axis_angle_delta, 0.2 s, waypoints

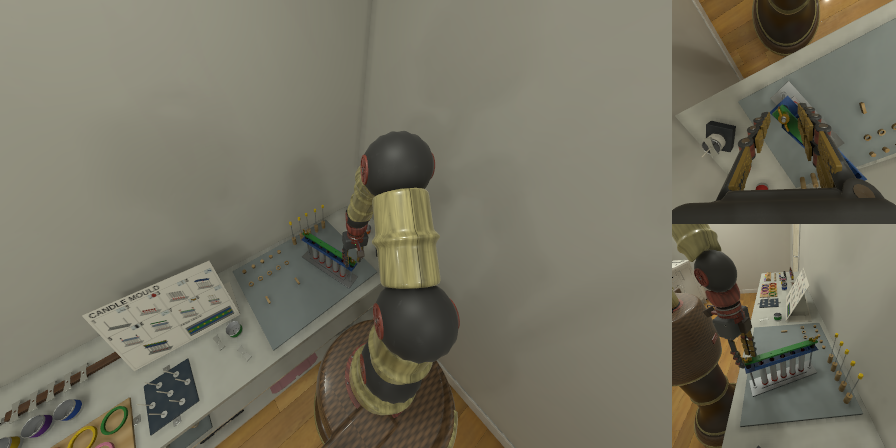R 410 -228 216, 1 0 -100, 40 91 1, 46. Base. Camera 39 142 1057, 52 -39 -76, -60 -80 0

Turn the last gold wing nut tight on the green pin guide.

position: -0.1 0.0 -0.2; rotation: -0.51 0.51 0.70 0.7; gripper: 1.0
base: 0.0 0.0 0.0
